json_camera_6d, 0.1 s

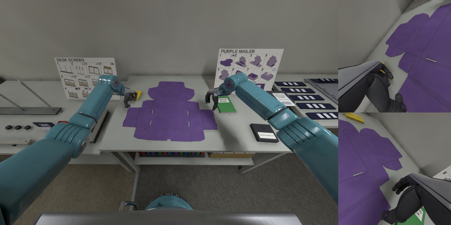R 253 -47 687, 3 76 65, -22 -63 74, 60, tips 15 10 124, 21 84 125, 4 84 125. L -235 -52 716, -5 75 66, -30 62 -72, 29, tips 16 -17 107, 16 -78 108, 6 -44 74. Base. Head 0 50. Camera 559, 0 -64 -77
{"right": {"position": [0.253, -0.047, 0.687], "rotation": [-0.975, 0.168, -0.143, -0.218, -0.634, 0.742], "gripper": 0.060, "thumb": [0.015, 0.010, 0.124], "index": [0.021, 0.084, 0.125], "middle": [0.004, 0.084, 0.125]}, "left": {"position": [-0.235, -0.052, 0.716], "rotation": [0.954, 0.230, -0.194, -0.297, 0.623, -0.724], "gripper": 0.029, "thumb": [0.016, -0.017, 0.107], "index": [0.016, -0.078, 0.108], "middle": [0.006, -0.044, 0.074]}, "base": [0.000, 0.000, 0.000], "head": [0.001, 0.872]}

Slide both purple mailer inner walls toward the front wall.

{"right": {"position": [0.253, -0.044, 0.690], "rotation": [-0.975, 0.169, -0.144, -0.219, -0.634, 0.742], "gripper": 0.060, "thumb": [0.015, 0.010, 0.124], "index": [0.022, 0.083, 0.126], "middle": [0.004, 0.084, 0.125]}, "left": {"position": [-0.235, -0.049, 0.720], "rotation": [0.954, 0.230, -0.193, -0.297, 0.623, -0.724], "gripper": 0.029, "thumb": [0.016, -0.017, 0.106], "index": [0.016, -0.078, 0.108], "middle": [0.005, -0.043, 0.074]}, "base": [0.000, 0.000, 0.000], "head": [0.004, 0.873]}
